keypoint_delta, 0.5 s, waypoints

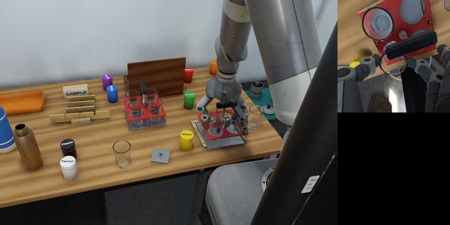R 199 652 757, 1 100 2, 98 -1 -19, 49, tips 0 -38 176, 30 94 176, 0 34 178, -30 95 177. Base. Camera 761, 3 64 77, 100 -4 0

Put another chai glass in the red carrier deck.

R500520504515499494486499500t500506499i500502500m500491498r500501499 B500500500
